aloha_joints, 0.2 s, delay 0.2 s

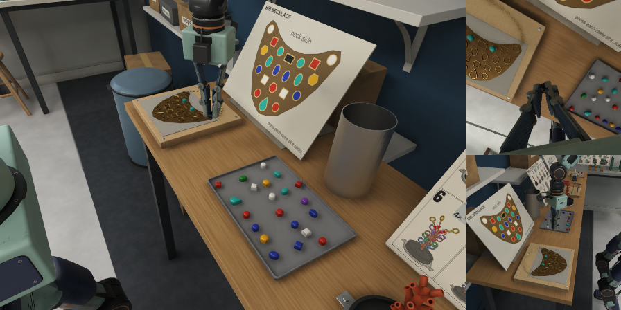R joints -26 33 -7 106 5 41 -22, 479 168 116, 0 0 -100, 62 -78 0, 10. Torso joints 400. Base. Camera 163 -380 489, 44 64 -63, 83 -56 2
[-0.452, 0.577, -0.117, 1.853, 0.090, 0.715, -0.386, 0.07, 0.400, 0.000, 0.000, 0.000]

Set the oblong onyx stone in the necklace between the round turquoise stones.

[-0.495, 0.650, -0.033, 1.733, 0.024, 0.753, -0.513, 0.00, 0.400, 0.000, 0.000, 0.000]
